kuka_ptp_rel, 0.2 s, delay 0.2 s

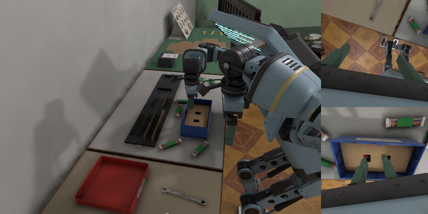R joints 124 26 -80 110 -86 100 73, 449 -78 118, -1 -2 -100, 20 -98 2, 33. L joints 44 122 26 119 137 -102 39, 314 357 330, 0 0 -100, 0 -100 0, 110. Torso joints 312. Base. Camera 392 938 781, 17 -82 -55, -98 -18 -4

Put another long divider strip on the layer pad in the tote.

R: PTP_REL {A1 -0.41, A2 -1.45, A3 -0.34, A4 -4.04, A5 -1.17, A6 -0.19, A7 -10.92}
